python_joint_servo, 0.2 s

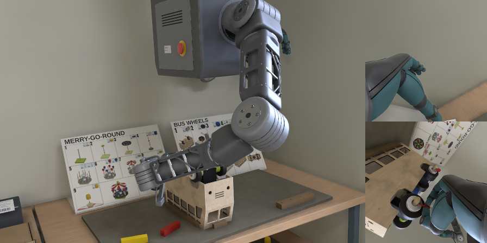R joints -27 38 -104 94 -126 -79 23, -78 -52 220, 99 3 -10, -4 100 -5, 0, tips 18 36 106, 19 55 107, 7 45 63, -11 43 56. L joints 49 34 -27 125 40 -115 44, 495 190 552, 0 0 -100, -100 0 0, 96, tips 15 12 123, 21 -106 124, 4 -106 125, -13 -107 122. Torso joints 581. Base. Camera -603 -1075 589, 43 88 -19, 89 -45 -6
right.servo_j([-0.476, 0.668, -1.809, 1.635, -2.204, -1.383, 0.399])
right.gripper.move(0.000)
right.move_thumb(0.018, 0.036, 0.106)
right.move_index(0.019, 0.055, 0.107)
right.move_middle(0.007, 0.045, 0.063)
right.move_ring(-0.011, 0.043, 0.056)
left.servo_j([0.860, 0.595, -0.468, 2.188, 0.701, -2.007, 0.768])
left.gripper.move(0.096)
left.move_thumb(0.015, 0.012, 0.123)
left.move_index(0.021, -0.106, 0.124)
left.move_middle(0.004, -0.106, 0.125)
left.move_ring(-0.013, -0.107, 0.122)
torso.move(0.581)
base.move(0.000, 0.000, 0.000)

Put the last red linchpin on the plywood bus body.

right.servo_j([-0.474, 0.662, -1.807, 1.622, -2.203, -1.386, 0.408])
right.move_thumb(0.020, 0.056, 0.096)
right.move_index(0.025, 0.034, 0.087)
